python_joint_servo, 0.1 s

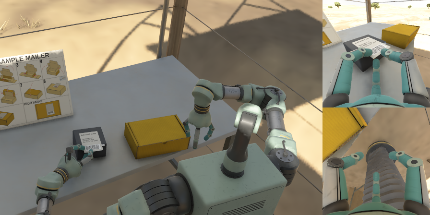R joints 89 36 -82 116 -128 123 12, 426 -145 136, -4 -3 -100, -91 -42 5, 67, tips 0 -42 146, 36 21 147, -36 21 147. L joints 13 59 -24 96 -44 37 -160, 534 283 80, 64 -76 -10, -63 -59 50, 23, tips 0 21 145, 17 -10 145, -16 -9 145. Torso joints 311. Base. Camera -630 634 1291, 69 -39 -62, -40 -91 12
right.servo_j([1.561, 0.623, -1.425, 2.016, -2.230, 2.154, 0.217])
right.gripper.move(0.067)
right.move_thumb(0.000, -0.042, 0.146)
right.move_index(0.036, 0.021, 0.147)
right.move_middle(-0.036, 0.021, 0.147)
left.servo_j([0.219, 1.025, -0.422, 1.680, -0.765, 0.654, -2.794])
left.gripper.move(0.023)
left.move_thumb(0.000, 0.021, 0.145)
left.move_index(0.017, -0.010, 0.145)
left.move_middle(-0.016, -0.009, 0.145)
torso.move(0.311)
base.move(0.000, 0.000, 0.000)

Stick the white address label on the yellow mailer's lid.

right.servo_j([1.560, 0.623, -1.425, 2.017, -2.231, 2.153, 0.218])
right.gripper.move(0.068)
right.move_thumb(0.000, -0.041, 0.146)
left.servo_j([0.269, 1.005, -0.460, 1.665, -0.793, 0.638, -2.761])
left.gripper.move(0.020)
left.move_thumb(0.000, 0.019, 0.144)
left.move_index(0.014, -0.009, 0.144)
left.move_middle(-0.013, -0.007, 0.144)
